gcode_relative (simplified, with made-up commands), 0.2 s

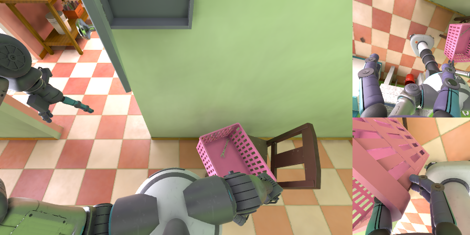R -35 -309 639, 29 -22 -93, -77 52 -36, 0, tips 0 -6 94, 8 3 95, -8 4 96. L 283 212 1282, 0 0 -100, 0 -100 0, 83, tips 0 50 96, 8 -49 97, -8 -49 97. Camera 44 -14 1591, 48 -10 -87, -21 -98 0

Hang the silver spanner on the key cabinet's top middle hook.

T1 M100 (thumb) 0.0 -17.5 12.0
T1 M100 (index) 0.0 14.9 8.5
T1 M100 (middle) 0.0 15.3 9.0
